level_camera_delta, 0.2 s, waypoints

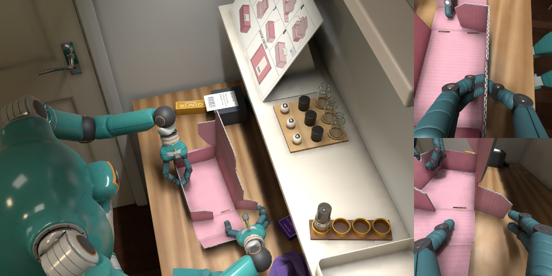R 26 1568 903, -13 50 86, 95 -18 25, 95, tips 0 -60 145, 12 52 147, -12 52 147. L -182 1553 1041, 16 87 -48, -96 1 -29, 0, tips 0 11 144, 12 -3 146, -12 -3 144. Base. Camera 1595, -5 79 62, 100 6 0

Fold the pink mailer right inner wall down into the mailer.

R506503504501496500502t500503501i500504500m500504500 L500502500500500500500t500479489i500517491m500515493 B500500500
